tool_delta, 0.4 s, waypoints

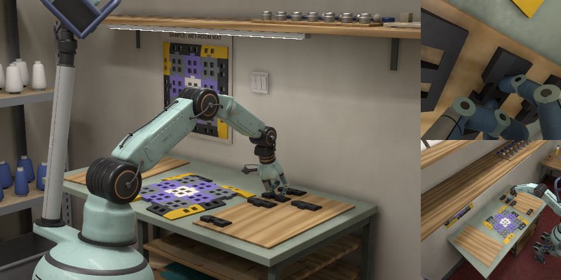R 236 725 2184, 21 95 23, 65 -31 69, 29, tips 0 29 103, 16 9 147, -17 9 146. Base. Camera 749, 0 23 97, 100 0 0

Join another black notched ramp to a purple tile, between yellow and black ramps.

R500500500500500500481t500500498i495497500m505497500 B500500500
